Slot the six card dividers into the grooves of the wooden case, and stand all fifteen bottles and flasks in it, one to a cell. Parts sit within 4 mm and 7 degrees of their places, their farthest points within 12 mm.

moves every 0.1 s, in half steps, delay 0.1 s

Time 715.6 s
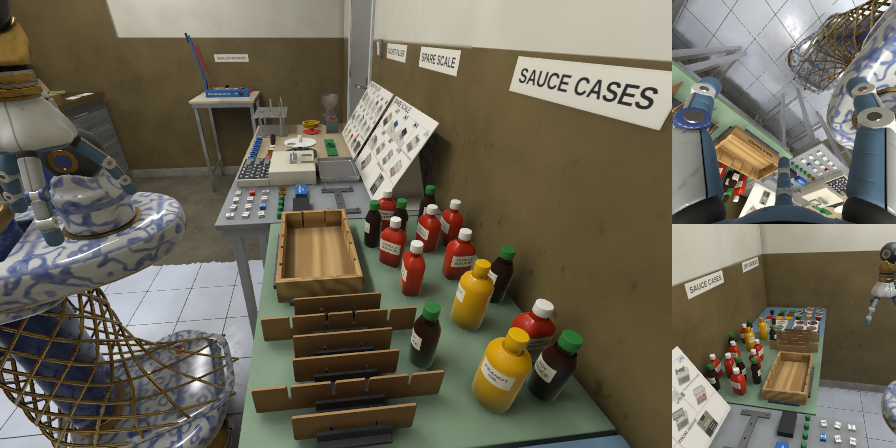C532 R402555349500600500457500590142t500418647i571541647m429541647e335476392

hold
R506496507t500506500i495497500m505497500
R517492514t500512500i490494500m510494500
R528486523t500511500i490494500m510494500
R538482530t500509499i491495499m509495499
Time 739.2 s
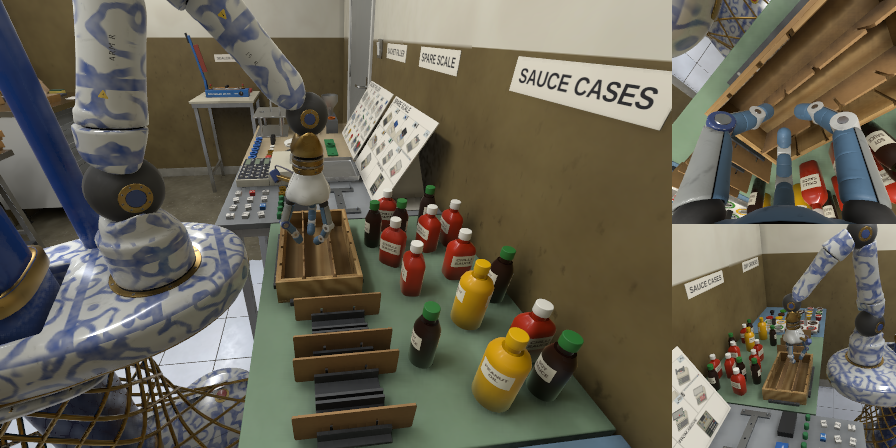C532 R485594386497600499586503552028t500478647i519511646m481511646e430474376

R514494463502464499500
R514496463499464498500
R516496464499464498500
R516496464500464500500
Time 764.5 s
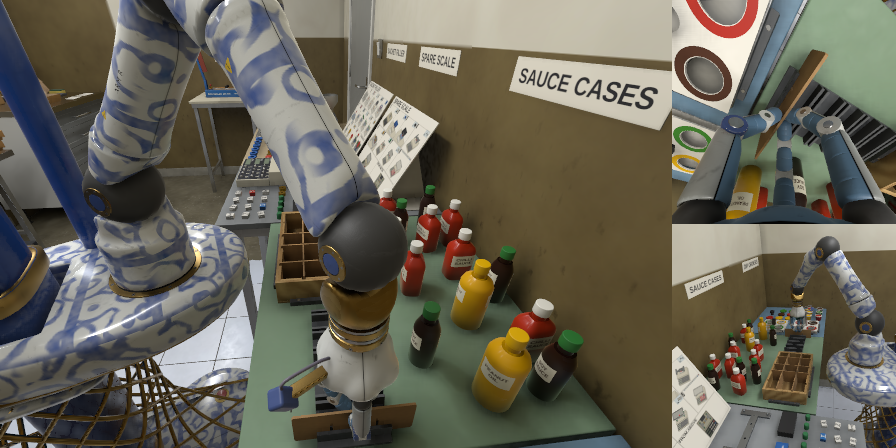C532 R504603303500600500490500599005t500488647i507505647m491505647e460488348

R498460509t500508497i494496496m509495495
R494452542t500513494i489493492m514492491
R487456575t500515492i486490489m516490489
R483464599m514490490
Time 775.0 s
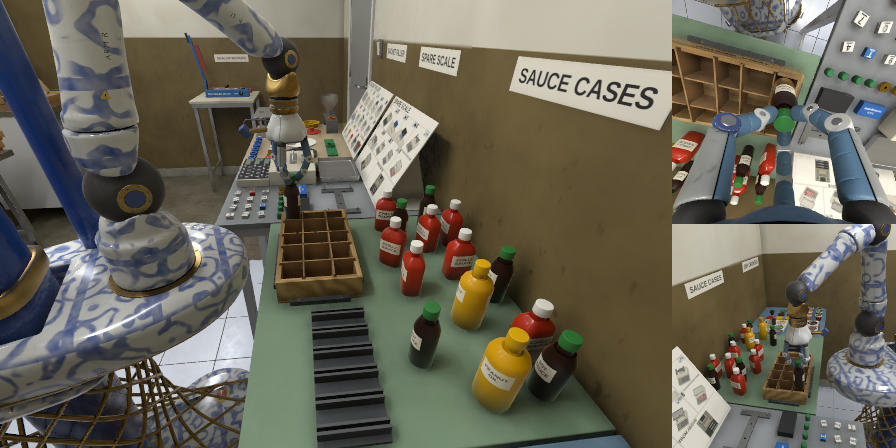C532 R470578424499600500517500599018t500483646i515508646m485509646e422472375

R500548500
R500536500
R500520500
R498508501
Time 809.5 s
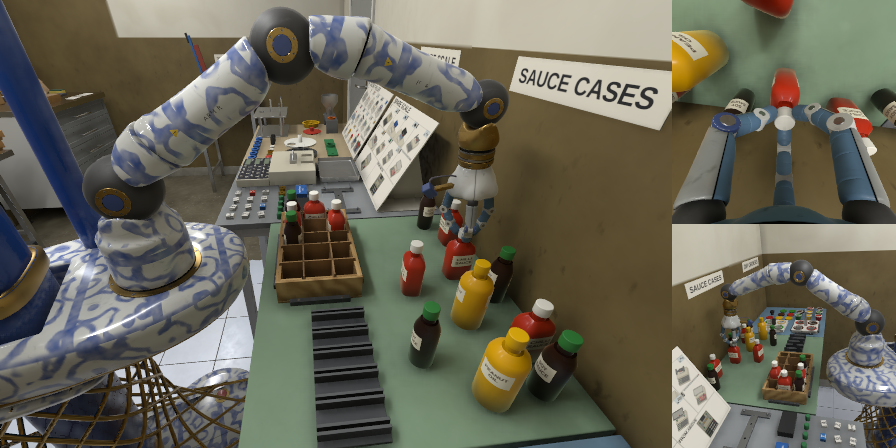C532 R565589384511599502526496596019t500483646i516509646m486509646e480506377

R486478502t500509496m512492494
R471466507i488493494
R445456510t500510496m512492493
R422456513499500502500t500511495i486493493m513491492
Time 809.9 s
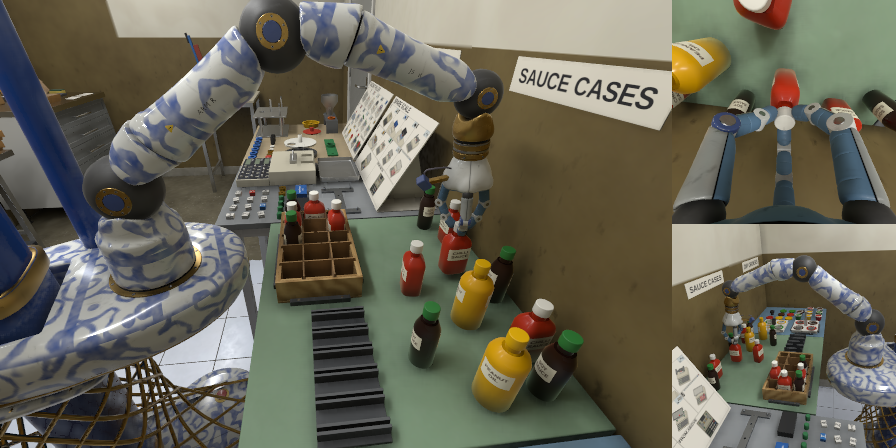C532 R559583385511599502526495596019t500483646i516509646m486508646e474499378

R407460517t500513494i485492492m515490491
R403464518
R401466519501500504500
R403468518
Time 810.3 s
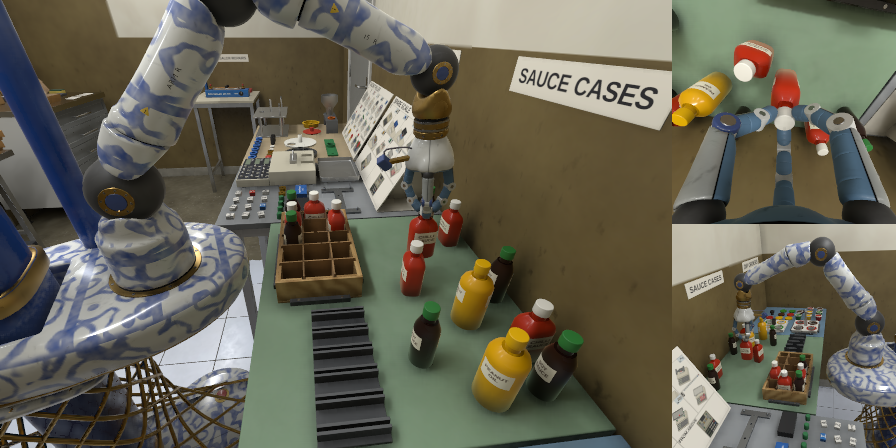C532 R539575389511599501526496596018t500483646i516509646m486508646e457485377

R401468519
R399468519
R399470519499502504500
R399472519
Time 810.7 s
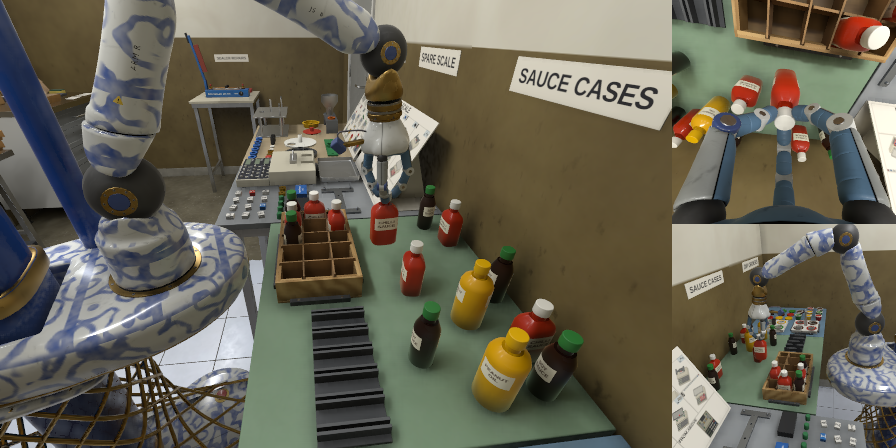C532 R518569393510600501527496596018t500483646i516509646m486508646e439476375

R401472519
R401474519
R406476520
R411480518501500504500
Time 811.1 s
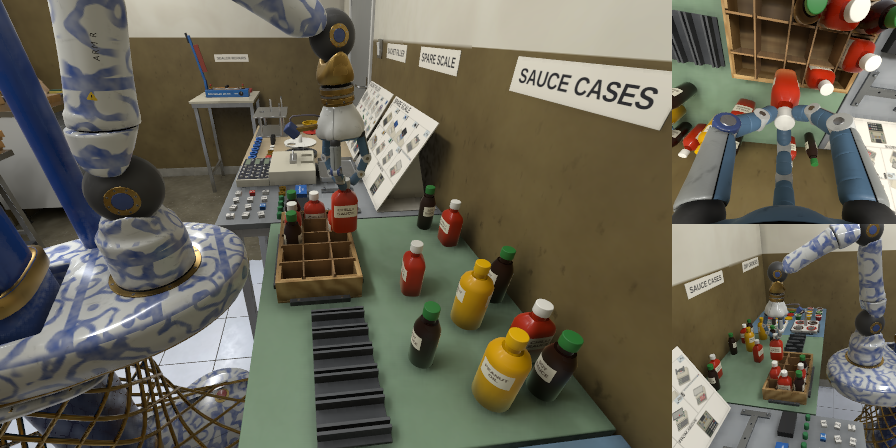C532 R498564397509600501527497596018t500483646i516509646m486508646e421472369

R431488512
R453496510
R476498505499500502500
R492498502
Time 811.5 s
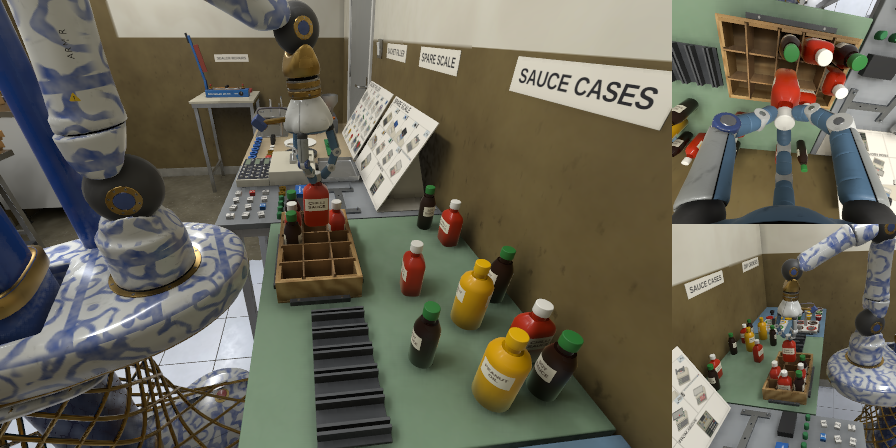C532 R487563398508600501527497596018t500483646i516509646m486508646e413471365

hold
R501500502501500502500
R500498500
hold
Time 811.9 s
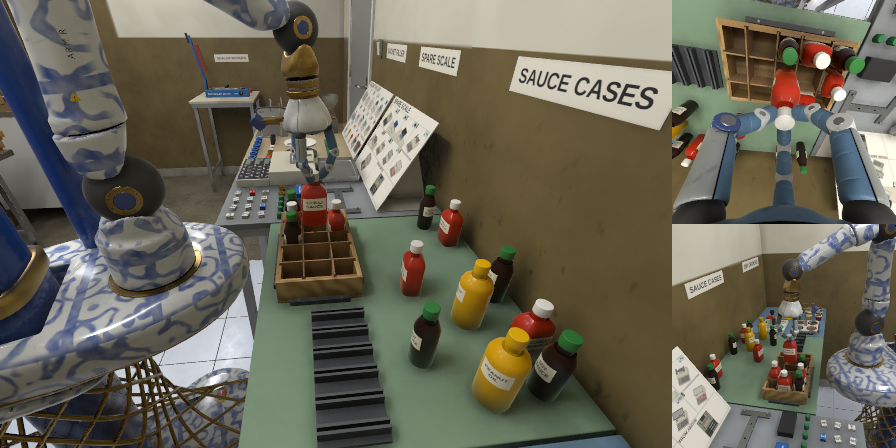C532 R487563399507600501527497596018t500483646i516509646m486508646e413471366

R500502500
R501516498502502499500
R503532497
R503540497502502499500
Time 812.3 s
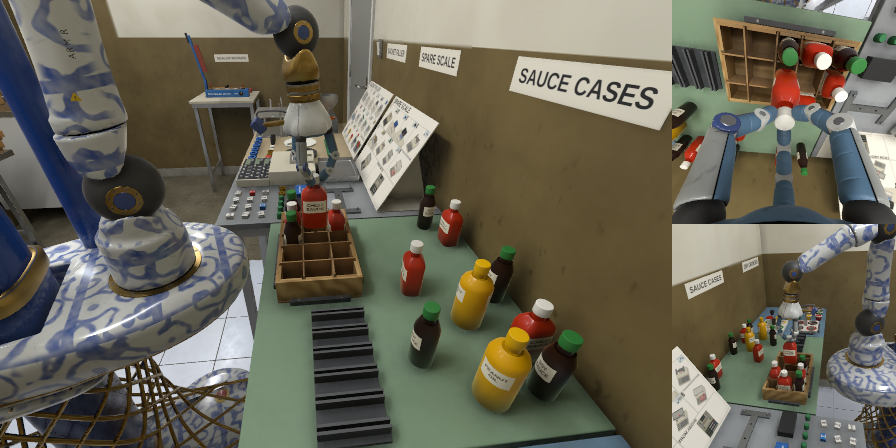C532 R487567398507600502528496596018t500483646i516509646m486508646e414471366

R501540498
R499534498
R500528500500502500500
R500534500
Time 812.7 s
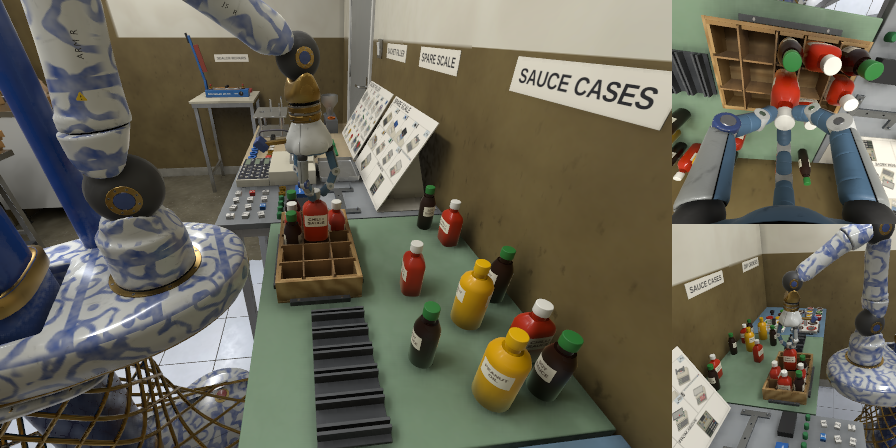C532 R487574398507600502529496596018t500483646i516509646m486508646e418471368

R500542500
R500548500
R500546500
R500534500
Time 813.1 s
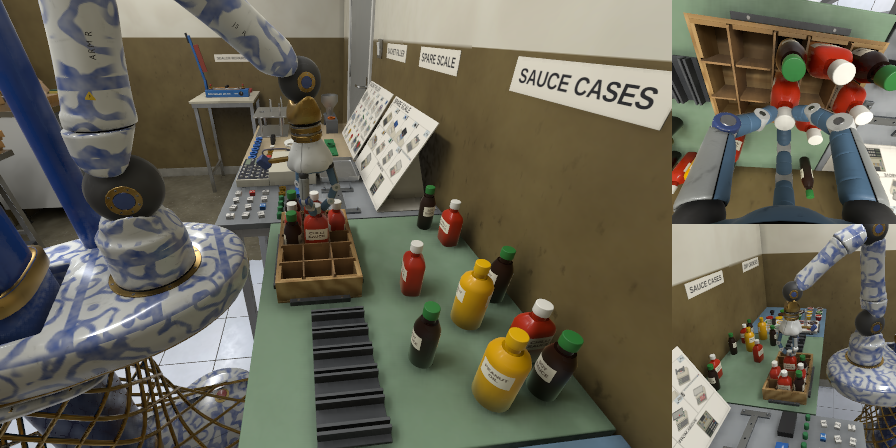C532 R487584398507600502529496596018t500483646i516509646m486508646e424472371

R499520498
hold
R500502500
hold
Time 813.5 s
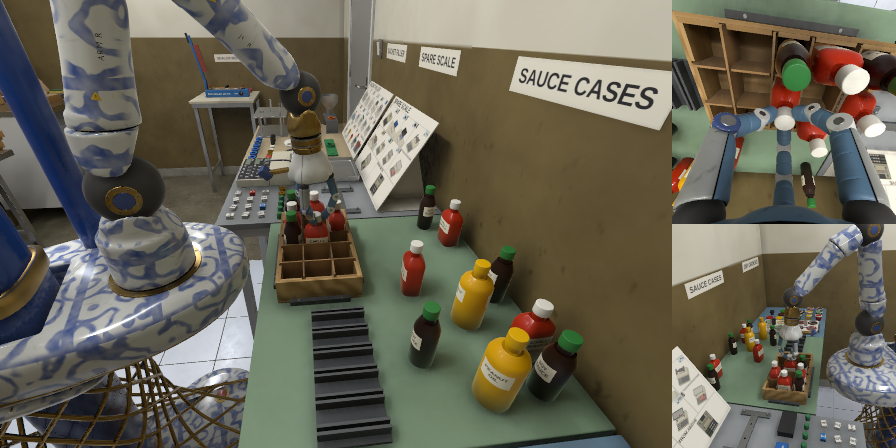C532 R487587398507600502529496596018t500483646i516509646m486508646e425472372

hold
R500500500t500510495i489494494m511492494
Rt500503498i496498498m504497498
Rt500499500i501500500m499500500
Rt500499500i501501500m499501500
Rt500498500i501501500m498501500
R500498500t500498500i502501500m498501500
R503478497t500494500i505503500m494503500
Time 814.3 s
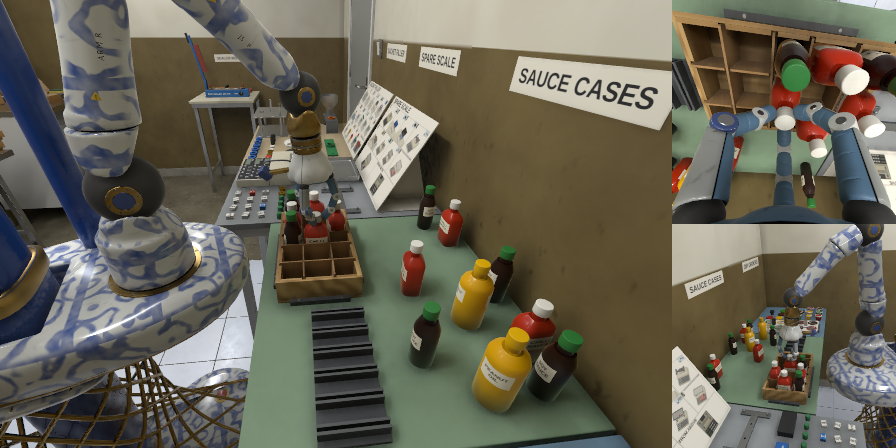C532 R487587398507600502529496596024t500480646i518511646m484509646e425472372

R511456495t500493500i507504500m493504500
R540452480
R569462467499498502500i502501500
R587478457499498504500
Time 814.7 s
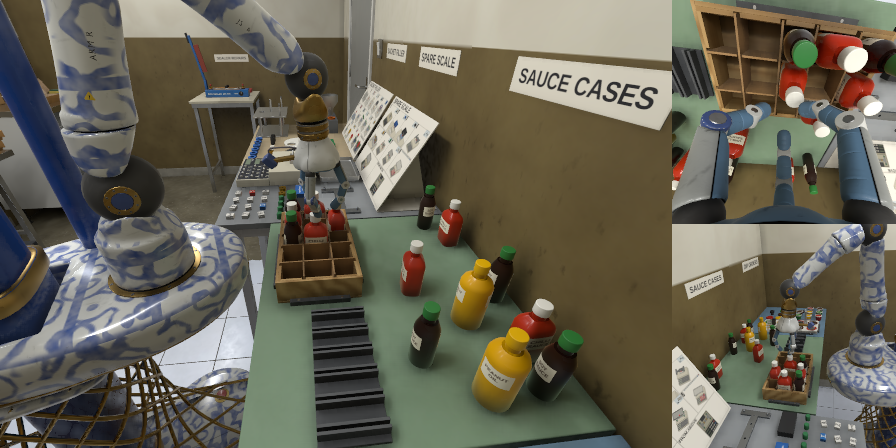C532 R495578394507600502529496596038t500474646i524514647m477513646e426472371

R593490454499498504500
R593498454497498503500
R593502454497498503500
R593506454499498502500
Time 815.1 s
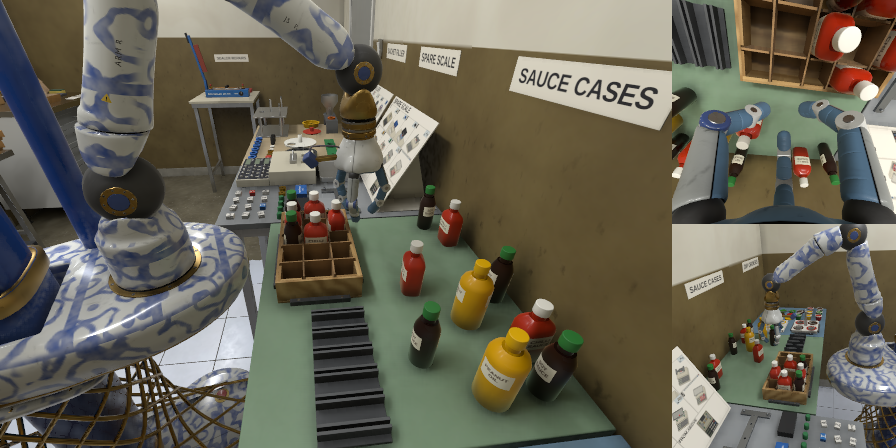C532 R514577385503600501527498596038t500474646i524514646m477513646e441477374

R592508452499498502500
R589512455
R580518462498500501500
R559522472498500501500
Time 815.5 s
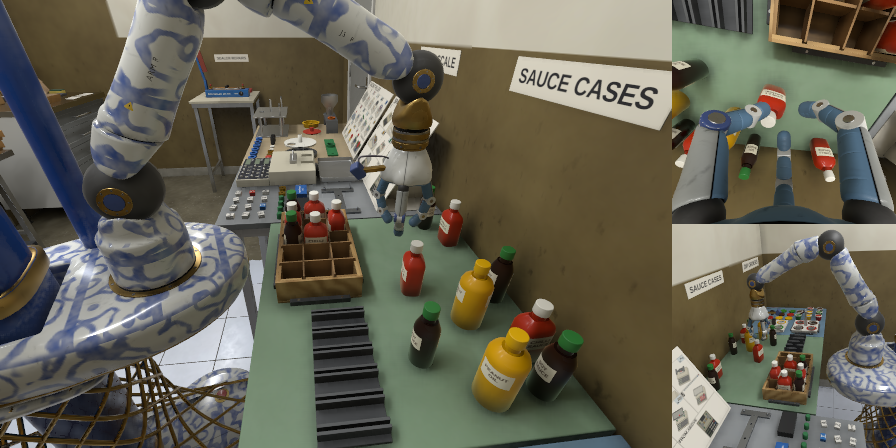C532 R533580375500600500526500596038t500474646i524514646m477513646e458485373

R535524483
R515514494
R504504499
hold
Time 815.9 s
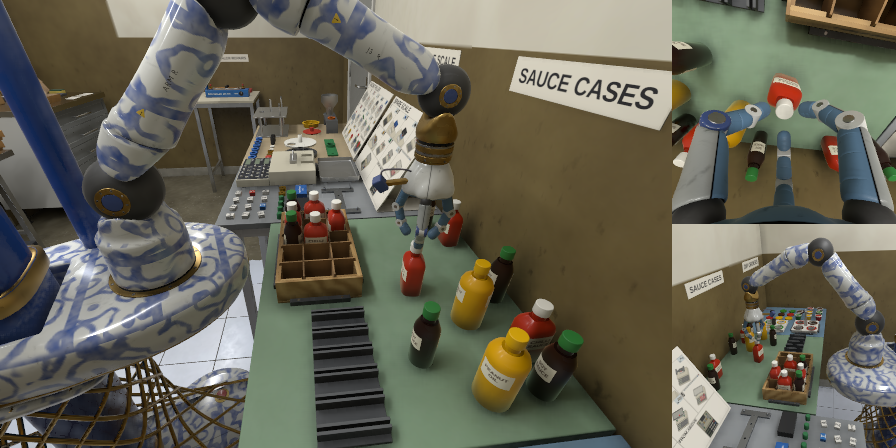C532 R538583373500600500526500596038t500474646i524514646m477513646e463488373

hold
R498514501500498500500t500502500i498499500m502499500
R499526502t500504500i496498500m504498500
R501526502
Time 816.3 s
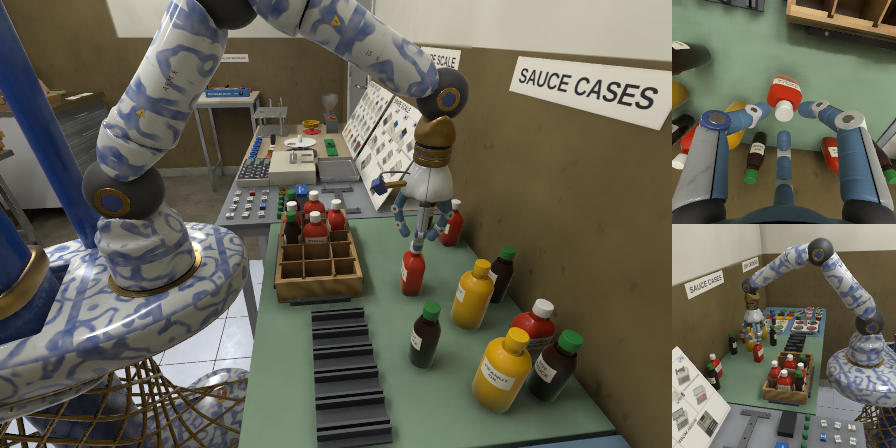C532 R538586373500600500525500597035t500475646i522513646m478513646e464489373

R500520500t500504500i496497500m504498500
R500512500t500504500i496497500m504498500
R500506500t500504500i496497500m504498500
Rt500504500i496498500m504498500
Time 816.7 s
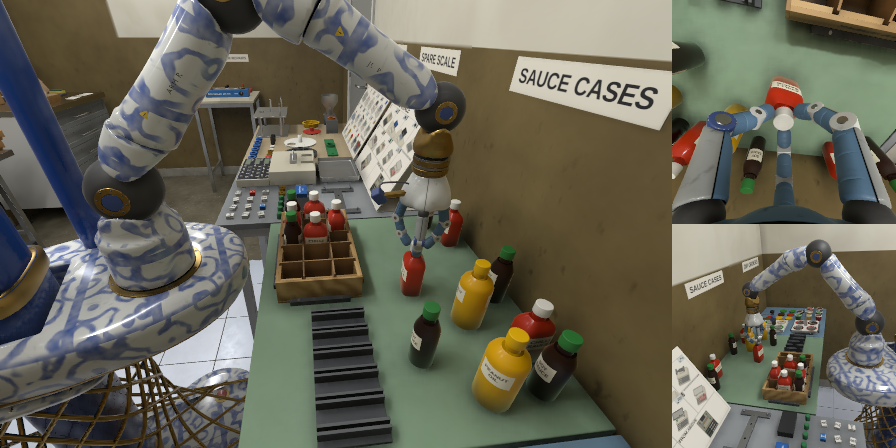C532 R538589373500600500526500597024t500480646i518510647m483510646e465490373

Rt500499500i496498500m504497500
Ri496498500m504497500
Rt500503499i497498498m503498498
Rt500509497i491495495m509495495
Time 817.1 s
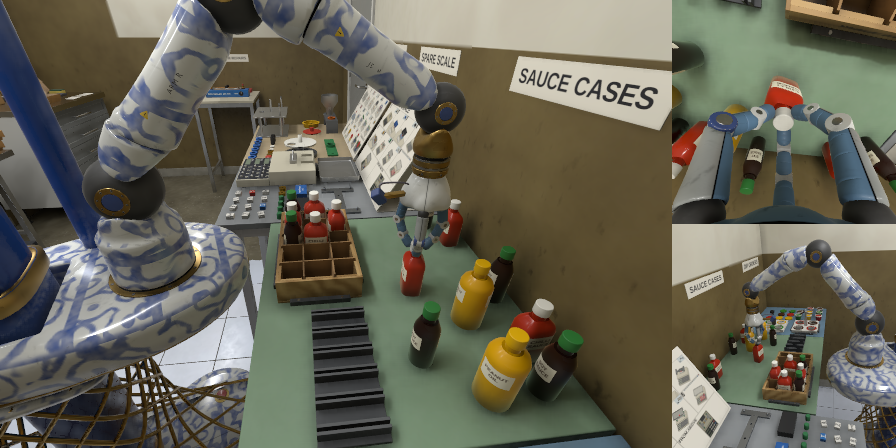C532 R538589373500600500526500597021t500480646i515509647m485508647e465490373

Rt500514495i485492491m515492491
Ri484491491m516491491
R498492501t500512495
R492474500
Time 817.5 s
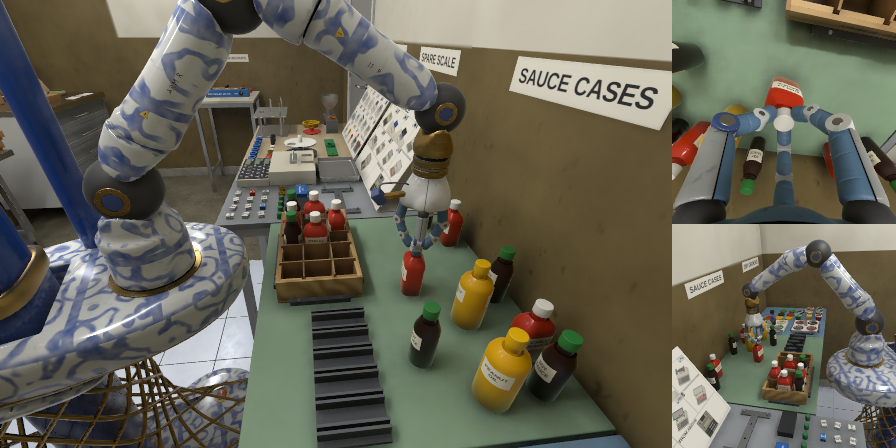C532 R538589373500600500526500597018t500482646i514509646m485508646e465490373

R484456503
R460442506500496500500t500512494
R438436510500494500500
R419442514501494502500
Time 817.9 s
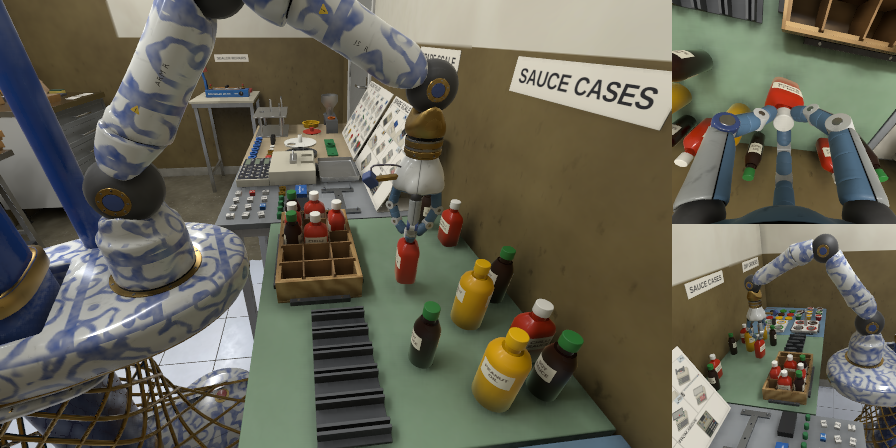C532 R530578374501600500523500597018t500483646i514509646m485508646e455483373

R411450516501494502500
R407458517501494502500
R405462516501492502500
R403466516501492502500
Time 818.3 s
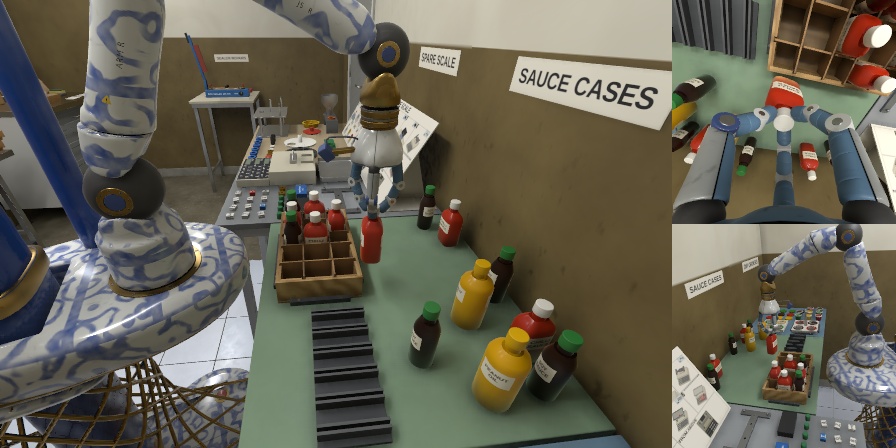C532 R511569378501600500519500598018t500483646i514509646m485508646e435474370

R403468516501492502500
R401470517501492502500
R401472517501494504500
R403478518501494504500
